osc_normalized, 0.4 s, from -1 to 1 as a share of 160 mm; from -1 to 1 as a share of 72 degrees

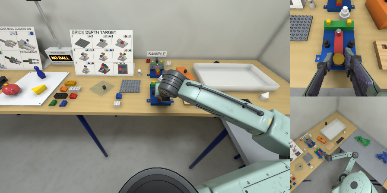R 683 59 67, 61 16 -78, 26 -97 0, 29. Base. Camera 235 22 484, 69 19 -70, 27 -96 0

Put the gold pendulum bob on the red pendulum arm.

[0.001, 0.000, -0.031, 0.000, 0.000, 0.000, 0.68, 0.000, 0.000, 0.000]
